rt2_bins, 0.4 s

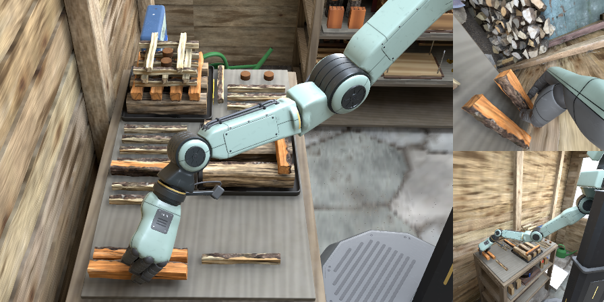R 389 720 67, 42 28 -86, -55 84 0, 13, tips 19 33 148, 21 77 150, 9 54 76, -14 51 67. Base. Camera -137 1154 1015, 42 -59 -69, -81 -59 1

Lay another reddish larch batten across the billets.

0 128 95 150 127 128 93 255 128 128 128 128 128 128 128 128 128 128 128 128 128 128 128
